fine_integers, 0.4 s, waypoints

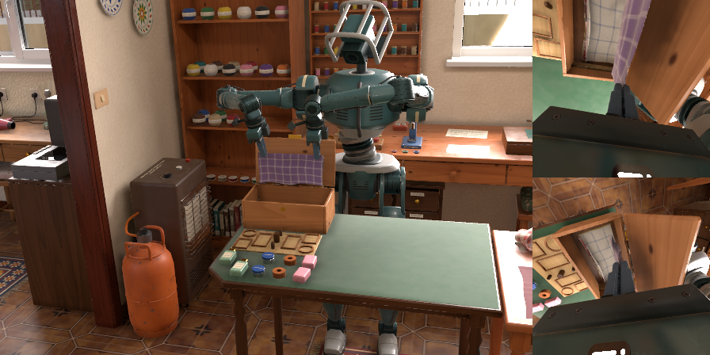R 278 -346 1041, -23 16 -96, -97 5 24, 2. L 292 -140 1041, -24 1 -97, -97 5 24, 2. Base. Camera 2379 182 1740, -91 -23 -35, -22 97 -5
27799,-34647,104085,20871,-22289,-4194,222,29223,-13953,104121,20422,-21410,-2637,210,0,0,0

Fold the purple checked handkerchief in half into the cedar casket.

27338,-34632,101481,20897,-22290,-4103,445,28716,-13925,101513,20388,-21372,-2567,129,-37,-56,0
